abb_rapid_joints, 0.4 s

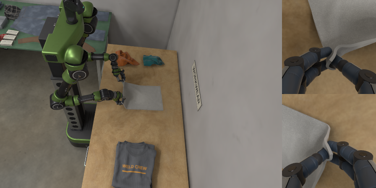R joints -16 -37 130 12 -32 163, 361 -125 891, 35 11 -93, -84 -41 -37, 0, tips 0 -6 146, 12 4 147, -12 5 147. L joints -4 -31 130 42 -84 61, 357 119 894, 53 -11 -84, -35 -93 -10, 0, tips 0 8 145, 12 -4 146, -12 -2 147. Torso joints 673. Base. Camera 376 -1089 2432, 8 57 -82, 99 1 10
T_ROB_R: MoveAbsJ [-16.3,-36.9,129.9,11.7,-32.0,163.5], vmax, fine, tool0;
T_ROB_R: g_MoveTo 0.0;
T_ROB_R: Set_thumb [0.0,-5.8,146.0];
T_ROB_R: Set_index [11.5,3.9,147.2];
T_ROB_R: Set_middle [-11.5,5.2,146.7];
T_ROB_L: MoveAbsJ [-3.7,-30.8,129.7,42.3,-83.6,60.7], vmax, fine, tool0;
T_ROB_L: g_MoveTo 0.0;
T_ROB_L: Set_thumb [0.0,7.9,144.8];
T_ROB_L: Set_index [11.5,-3.8,146.4];
T_ROB_L: Set_middle [-11.5,-2.0,146.7];
Set_torso [673.0];
Set_base [0.0,0.0,0.0];

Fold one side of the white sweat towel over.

T_ROB_R: MoveAbsJ [-18.5,-38.4,132.1,7.3,-38.6,169.1], vmax, fine, tool0;
T_ROB_R: Set_thumb [0.0,24.1,126.8];
T_ROB_R: Set_index [11.5,-20.0,133.3];
T_ROB_R: Set_middle [-11.5,-17.4,133.8];
T_ROB_L: MoveAbsJ [-3.3,-34.4,131.2,43.3,-82.8,64.4], vmax, fine, tool0;
T_ROB_L: Set_thumb [0.0,-20.4,127.2];
T_ROB_L: Set_index [11.5,18.9,133.5];
T_ROB_L: Set_middle [-11.5,20.3,133.5];
Set_base [0.0,-0.2,0.0];
